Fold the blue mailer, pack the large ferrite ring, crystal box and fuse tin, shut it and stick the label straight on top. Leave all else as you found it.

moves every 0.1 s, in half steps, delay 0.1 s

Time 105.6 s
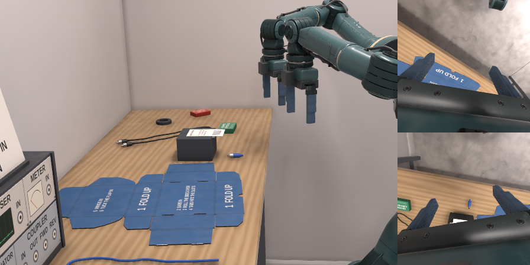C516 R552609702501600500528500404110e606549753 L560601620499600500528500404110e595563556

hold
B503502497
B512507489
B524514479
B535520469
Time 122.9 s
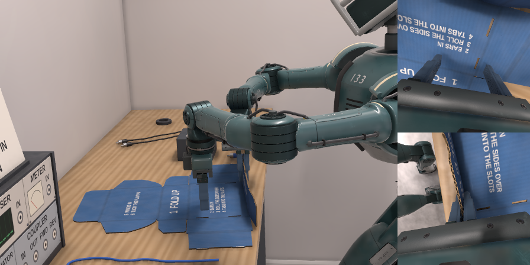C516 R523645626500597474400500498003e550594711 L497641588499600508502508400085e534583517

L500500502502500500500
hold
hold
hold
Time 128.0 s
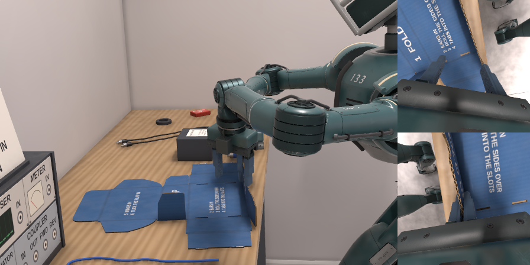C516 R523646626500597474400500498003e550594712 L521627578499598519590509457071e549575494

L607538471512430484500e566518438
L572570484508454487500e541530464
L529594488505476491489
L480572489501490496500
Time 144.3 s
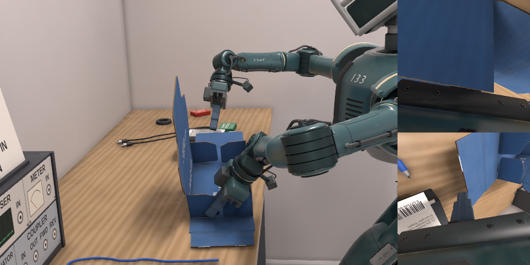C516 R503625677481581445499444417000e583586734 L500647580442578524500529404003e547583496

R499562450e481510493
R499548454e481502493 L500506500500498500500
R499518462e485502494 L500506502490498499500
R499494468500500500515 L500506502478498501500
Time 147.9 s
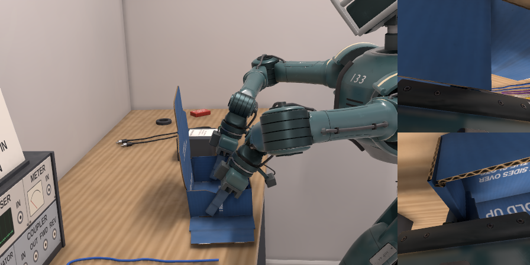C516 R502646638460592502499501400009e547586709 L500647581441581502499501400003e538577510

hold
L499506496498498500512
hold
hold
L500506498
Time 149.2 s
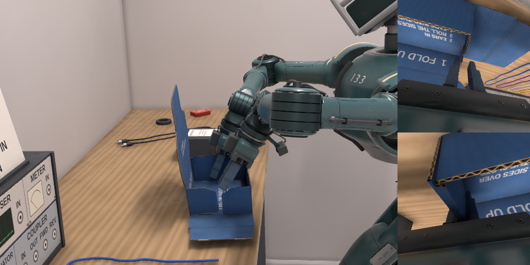C516 R502646638461592499499499400009e547586710 L510626577454589503499503400017e545566502

R498500502480500501500 L484484405540506470490
R499500504474500500500 L474492389551508473500
R501498506472500500500 L469492381555508476495
R501500508472500502500 L466490376555508478500
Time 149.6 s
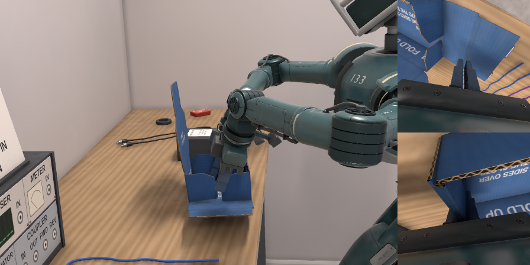C516 R502645639461590483499481402009e554588717 L505623554474589537499538408000e570576478

R499500506476500501500 L473504409546506481500
R500500502486500500500 L487538482523504491500e506514497
R500500500494500499500 L497560537e479506509
L501558550
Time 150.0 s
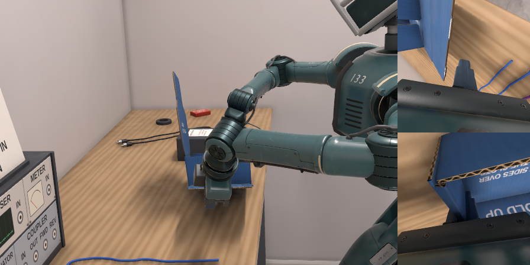C516 R502645640461588472499469405009e559589721 L501630546483581556500556417000e574581476

R500500500504500499500 L502538542
R500498498514500502500 L501508534
R499500494524500501500 L501490532500500500515
R501500492530500500500 L501488532
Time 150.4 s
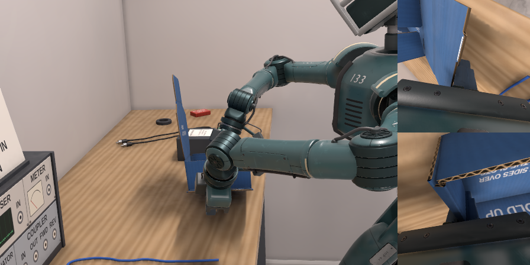C516 R502646639461590481499479402009e555588718 L501634554483582555500556417001e570581478

R499500494530500500500 L501494538500500500531
R499500496526500500500 L500496544
R499500496518502499500 L501494548500500500531
L501490546
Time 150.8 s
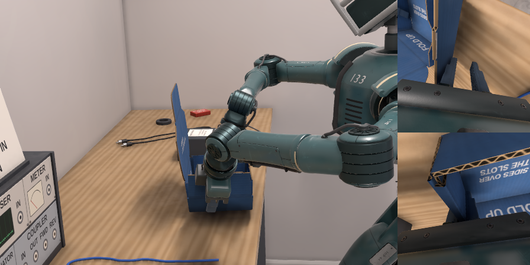C516 R502646638461592499499498400009e547586710 L501632563483581555500556417036e564581481

R500498500502500500500 L500490542500500500529
L500492540
L500494542502500502516e476492518
L499498551509498505500e480496515
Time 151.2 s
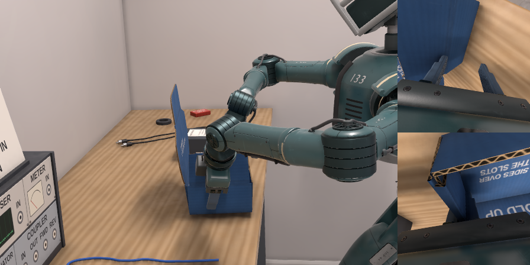C516 R502645638461592499499498400009e548585710 L501631572483581556500556417069e559579485

L500504559509496509500e478498517
L502510558499494510500
L502518542487492510488
L502522526477492511500
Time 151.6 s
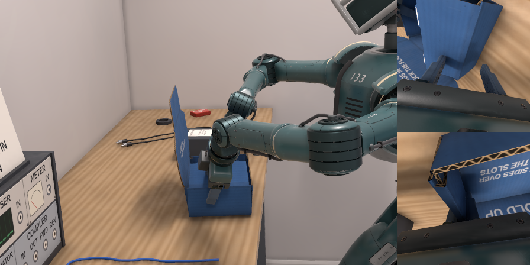C516 R502646639461592501499501400009e547585709 L501632583474580554500556417069e553577489

L501524510473492512475
L500526498480494513500
L499528492481494511485
L501536490475494508500
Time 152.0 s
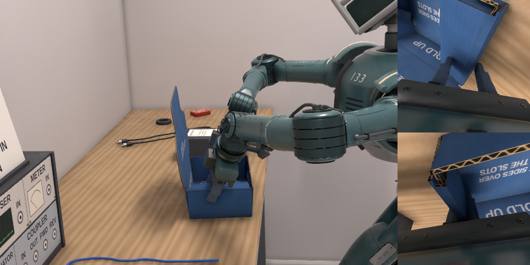C516 R502646638460592502499502400009e546585709 L501635585464584540499543410042e549575494

L499546494462496505500e462484548
L500558498447498499500
L498538502445500500500
L502532498460500500500
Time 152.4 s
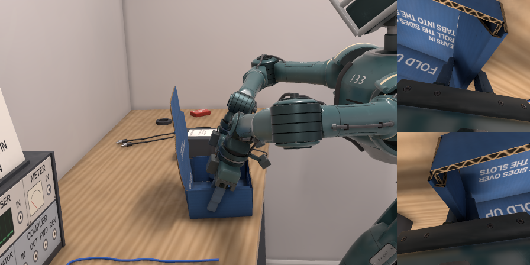C516 R502646638461592501499501400009e547586709 L501644585461592510500511401037e539571509

L501526492478500499500
L500512488490500499500
L500498486496500501485
R500500502498500500500 L500492486500500500500
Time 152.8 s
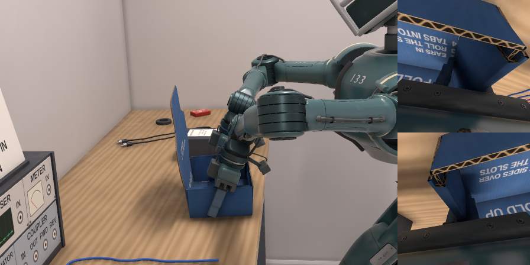C516 R502645638460592500499500400009e547586709 L501647583461592500500500400032e537571514

L500492488502500500468
L501492490500500500500
hold
hold
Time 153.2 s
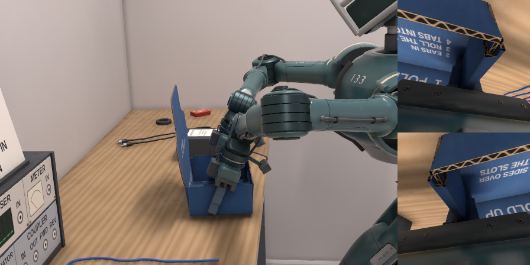C516 R502645638460592499500499400009e547586709 L501646581461592500500500400009e538570512

R500502502
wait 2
R500508502502502512506 L500498500502500500506
R500512502501502522500
R501516504502502526500
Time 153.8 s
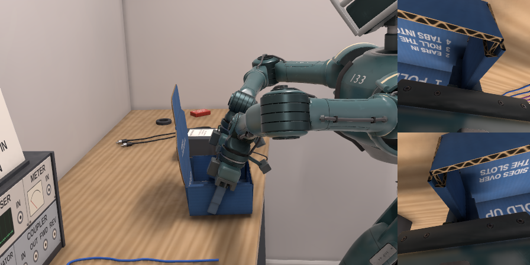C516 R502646638456590499499499400010e548587710 L501646581460592499500499400009e538570512

R501518504503500520506e502510500 L500496500504500497506
R503522504504500512500e500506500
R505526503 L498498500
R505528503
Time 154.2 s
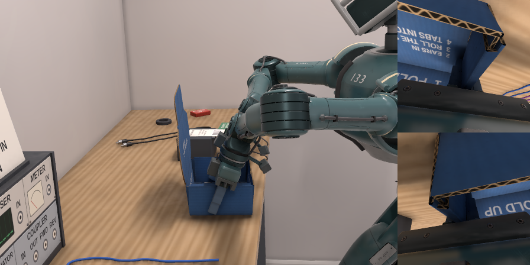C516 R501646638446584499499498400010e548587711 L501646581462592499500499400010e537570512

R505530503
R507534503
R507538505505502503510
R507542505505502503503
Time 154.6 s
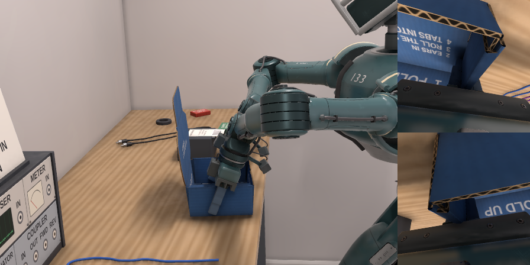C516 R501647637447585499500498400010e548587710 L501646581462593499500499400010e537570512

R507544505
hold
hold
hold
